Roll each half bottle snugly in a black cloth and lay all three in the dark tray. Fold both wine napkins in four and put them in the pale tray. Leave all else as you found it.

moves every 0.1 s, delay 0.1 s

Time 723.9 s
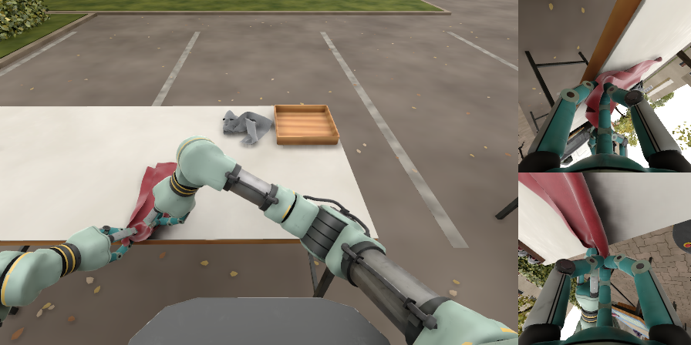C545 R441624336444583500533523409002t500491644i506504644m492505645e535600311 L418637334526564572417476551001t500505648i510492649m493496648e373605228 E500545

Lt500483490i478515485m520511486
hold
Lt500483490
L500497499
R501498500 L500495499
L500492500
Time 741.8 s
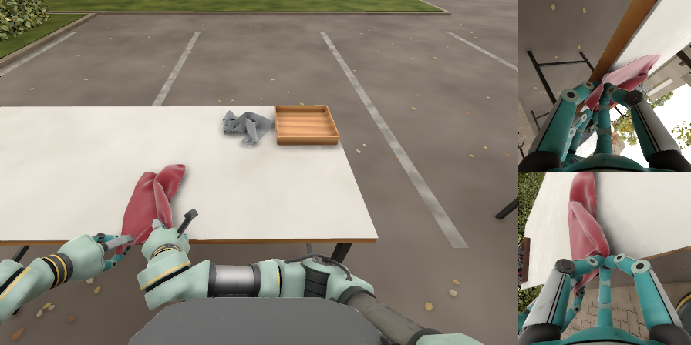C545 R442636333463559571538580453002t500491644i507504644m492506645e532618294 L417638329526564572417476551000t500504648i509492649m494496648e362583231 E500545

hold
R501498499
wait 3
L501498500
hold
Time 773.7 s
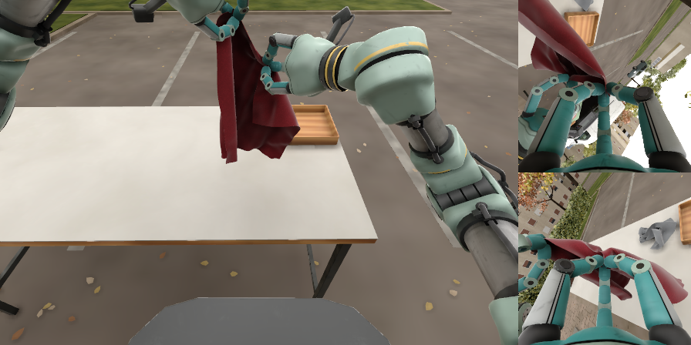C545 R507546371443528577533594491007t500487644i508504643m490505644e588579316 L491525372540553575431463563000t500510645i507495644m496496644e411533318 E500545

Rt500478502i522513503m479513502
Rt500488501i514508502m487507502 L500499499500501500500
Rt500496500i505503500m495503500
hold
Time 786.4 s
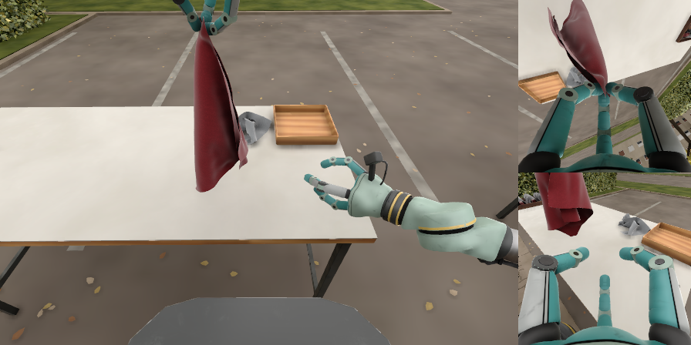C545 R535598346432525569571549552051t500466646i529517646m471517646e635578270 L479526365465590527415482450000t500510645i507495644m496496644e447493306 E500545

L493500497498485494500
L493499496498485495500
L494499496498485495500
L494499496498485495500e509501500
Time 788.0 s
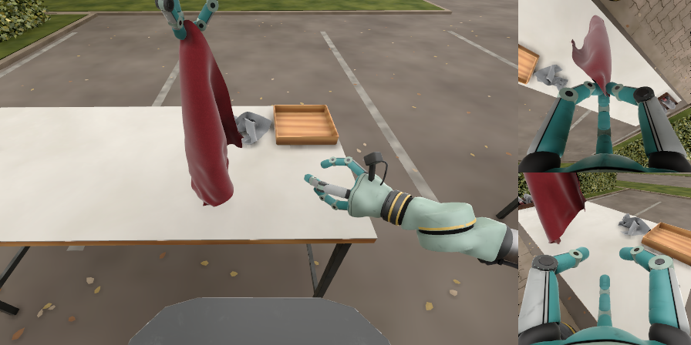C545 R535598346432525569571549552051t500466646i529517646m471517646e635578270 L471527361484599500471495404000t500510645i507496644m496496644e442495307 E500545

L493500495501485494500
L493500495501485494500
L493500495501486494500
L493500495501487494500
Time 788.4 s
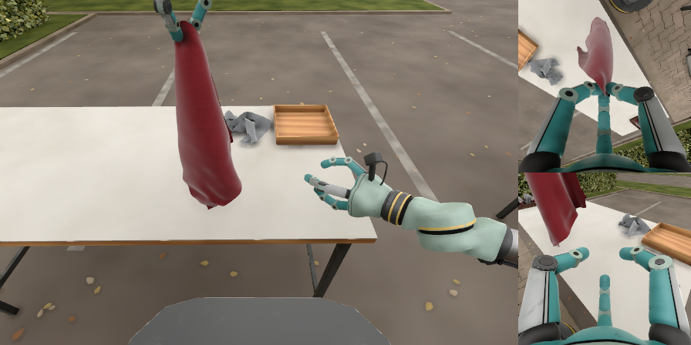C545 R535598346432526569571549552051t500466646i529517646m471517646e635578270 L469528360492600499489498401000t500510645i507496644m496496644e435496307 E500545

L494500496501489495500
L495500496501490496500
L496500497501492497500
L497499497501493497500
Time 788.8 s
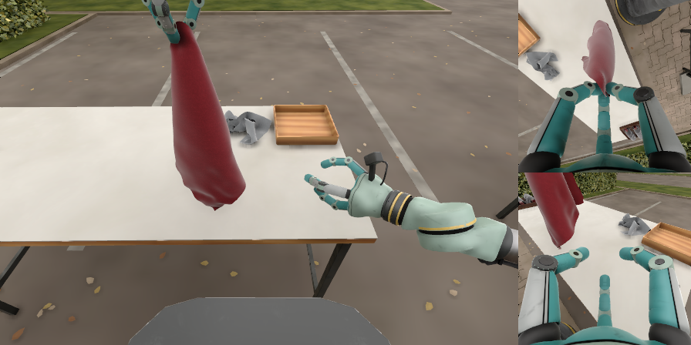C545 R535598346432526569571549552051t500466646i529517646m471517646e636578270 L468528359498600500504500400000t500510645i507496644m496496644e430498308 E500545

L497499497500495498500
L497499497500496498500
hold
hold
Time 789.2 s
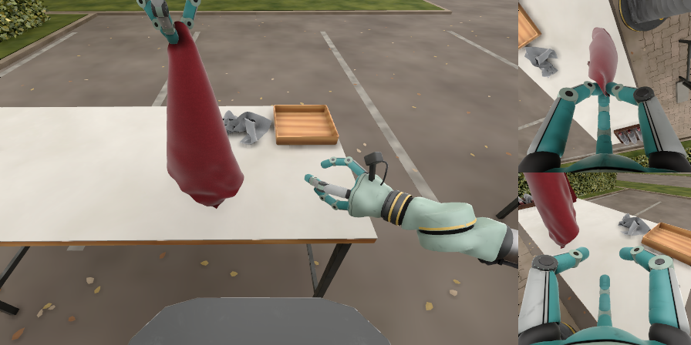C545 R535598346432526569571549552051t500466646i529517646m471517646e636578270 L467528359500600500510500400000t500510645i507496644m496496644e428499308 E500545

hold
hold
hold
L498499498
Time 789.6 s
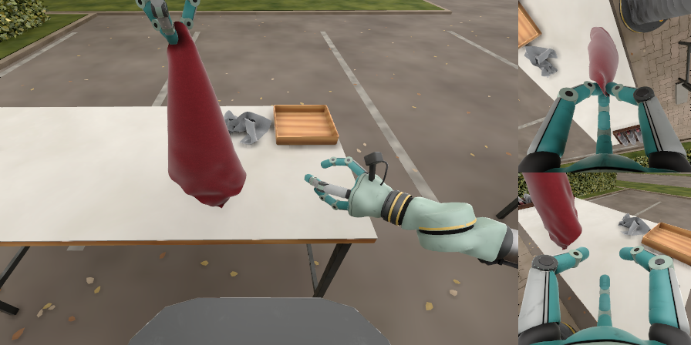C545 R535598346432526569571549552051t500466646i529517646m471517646e636578270 L467528359501600500510500401000t500510645i507496644m496496644e428499308 E500545

L497500498
hold
hold
L499499498
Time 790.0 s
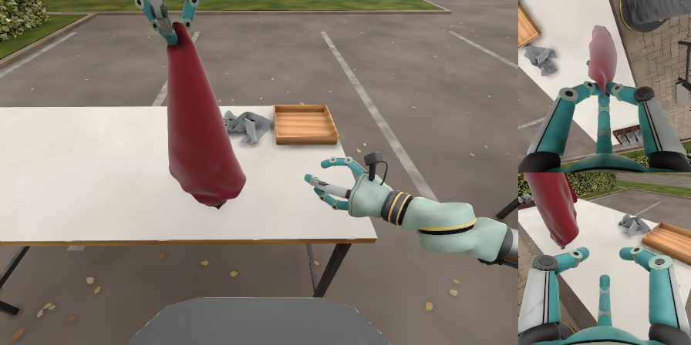C545 R535598346432526569571549552051t500466646i529517646m471517646e636578270 L467528359501600500510500401000t500510645i507496644m496496644e427499308 E500545

hold
hold
hold
hold
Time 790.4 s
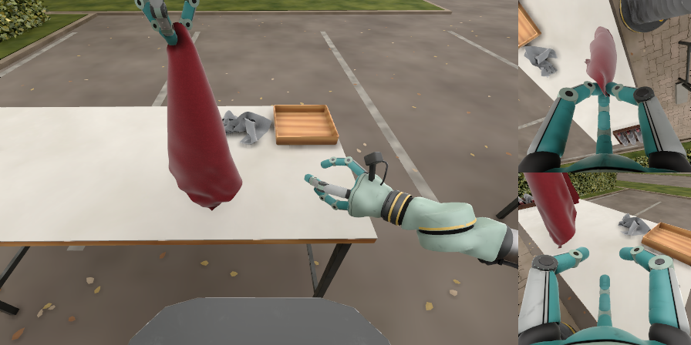C545 R535598346432525569571549552051t500466646i529517646m471517646e636578270 L467528359501600500510500401000t500510645i507496644m496496644e427499308 E500545

hold
hold
hold
hold
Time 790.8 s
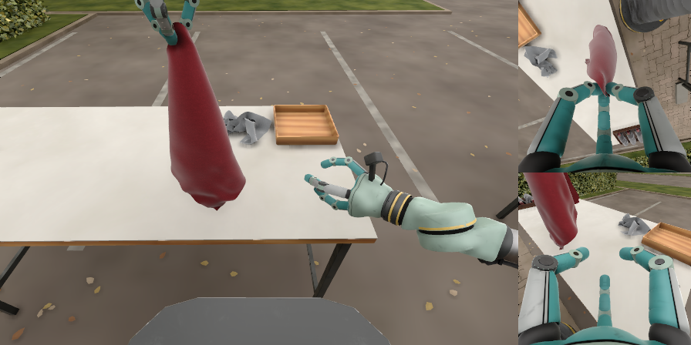C545 R535598346432526569571549552051t500466646i529517646m471517646e636578270 L467528359501600500510500401000t500510645i507496644m496496644e427499308 E500545

hold
hold
hold
hold
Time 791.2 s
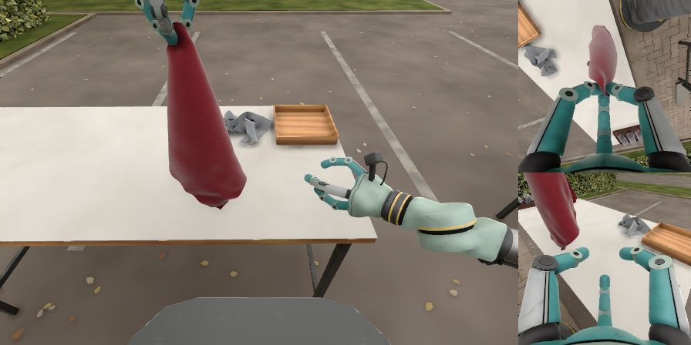C545 R535598346432526569571549552051t500466646i529517646m471517646e636578270 L467528359501600500510500401000t500510645i507496644m496496644e427499308 E500545

hold
hold
hold
hold
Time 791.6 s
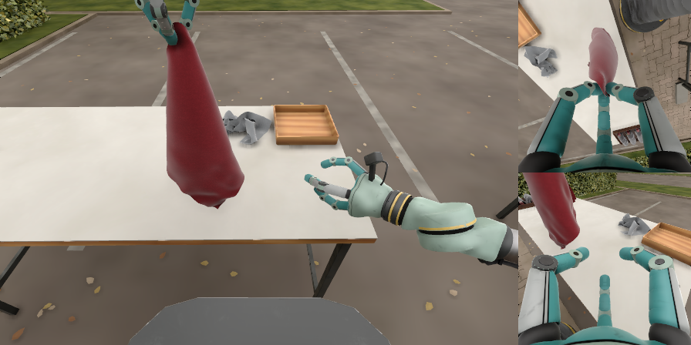C545 R535598346432526569571549552051t500466646i529517646m471517646e636578270 L467528359501600500510500401000t500510645i507496644m496496644e427499308 E500545

hold
hold
hold
hold
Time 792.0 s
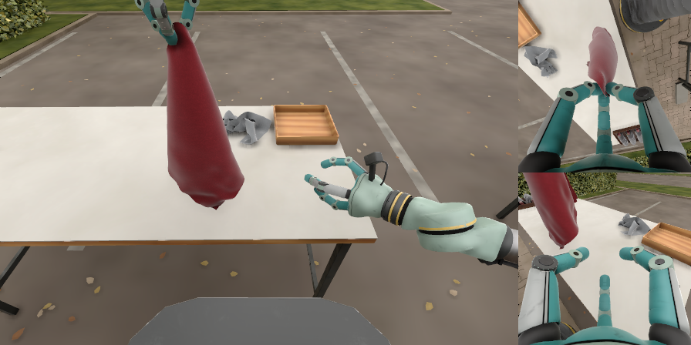C545 R535598346432526569571549552051t500466646i529517646m471517646e636578270 L467528359501600500510500401000t500510645i507496644m496496644e427499308 E500545

hold
hold
hold
hold
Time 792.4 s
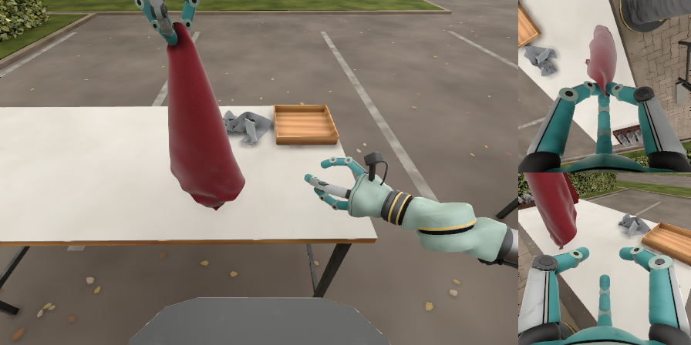C545 R535598346432526569571549552051t500466646i529517646m471517646e636578270 L467528359501600500510500401000t500510645i507496644m496496644e427499308 E500545

L499499499500501500500
L499499499500502500500
L499499499500504500500
L499499498501506500500
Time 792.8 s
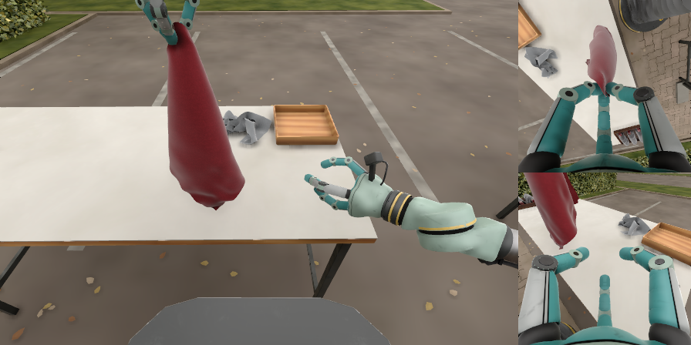C545 R535598346432526569571549552051t500466646i529517646m471517646e636578270 L467528359501600500508500400000t500510645i507496644m496496644e428499308 E500545

L499499499501508500500
L499499499500509500500
L499499499500510500500
L500499499500512500500
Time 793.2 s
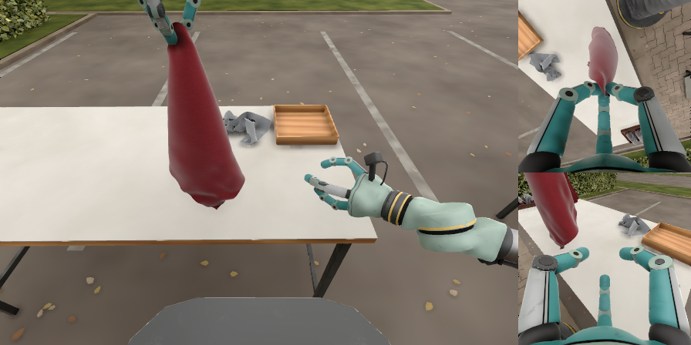C545 R535598346432526569571549552051t500466646i529517646m471517646e636578270 L467528359500600500497500400000t500510645i507496644m496496644e428499308 E500545

L500499499500514500500
L500498500500515500500
L500498500500516500500
L500499500500516500500
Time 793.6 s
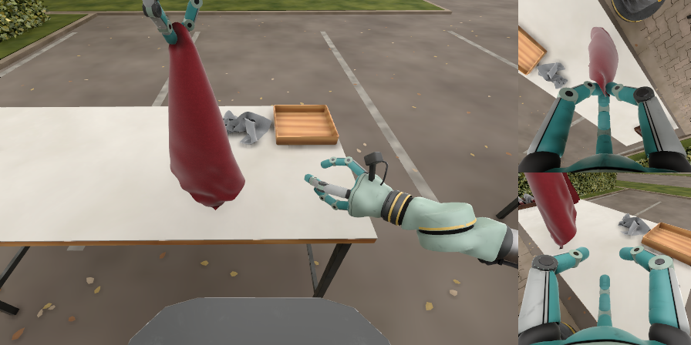C545 R535598346432526569571549552051t500466646i529517646m471517646e636578270 L468528359500600500479500402000t500510645i507496644m496496644e429498308 E500545

L499499499500516500500
L499499500501516500500
L499499500501516500500
L500499500500516500500
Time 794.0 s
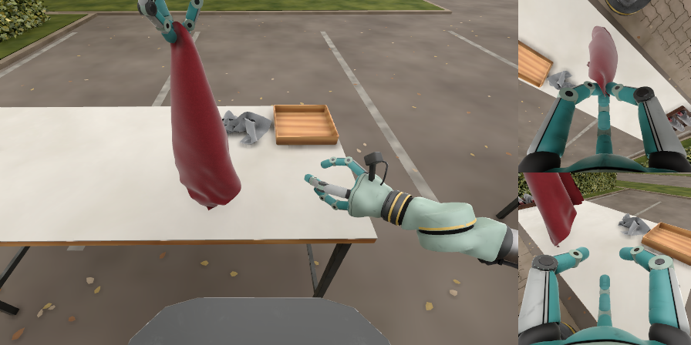C545 R535598346432526569571549552051t500466646i529517646m471517646e636578270 L468528360500600500459500409000t500510645i507495644m496496644e430498307 E500545

L500499499500516500500
L500499499500516500500
L500499499500516500500
L499499500500516500500
